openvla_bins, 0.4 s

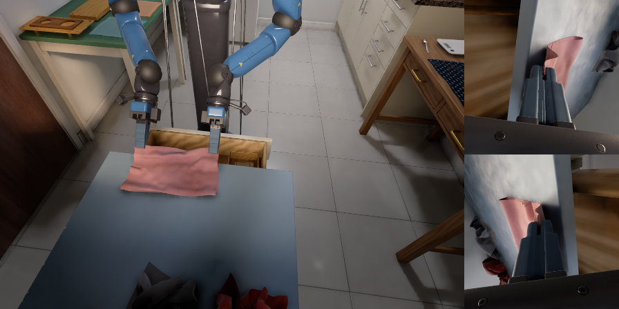R -278 -31 764, -10 99 -1, 5 1 100, 2. L -56 -15 757, -10 100 -1, -4 -1 -100, 2. Base. Camera 727, 3 -65 -76

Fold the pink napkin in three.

127 130 107 164 132 126 8 127 129 108 165 132 127 7 128 128 128
